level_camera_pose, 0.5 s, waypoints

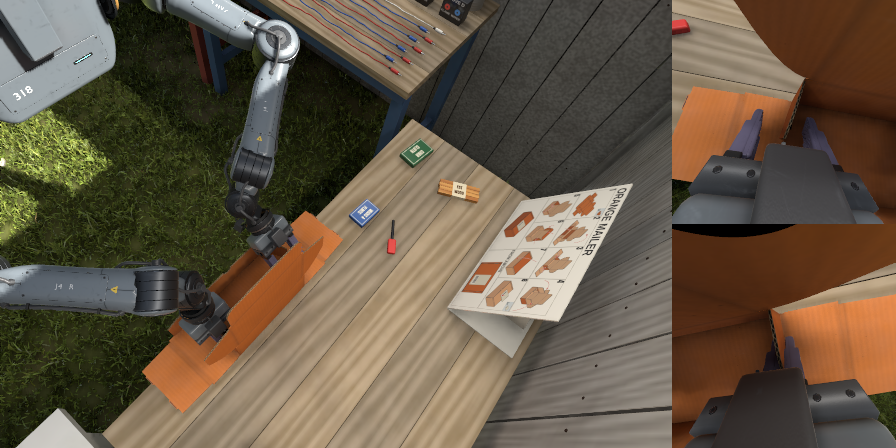R -151 1005 201, 30 92 -26, -65 0 -76, 6. L -7 984 382, 55 70 -45, -63 -1 -78, 58. Base. Camera 1025, 9 89 45, 99 -10 0
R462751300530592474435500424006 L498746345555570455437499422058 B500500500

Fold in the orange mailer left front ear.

R462754301531591473435500424000 L496748344556570454437500423000
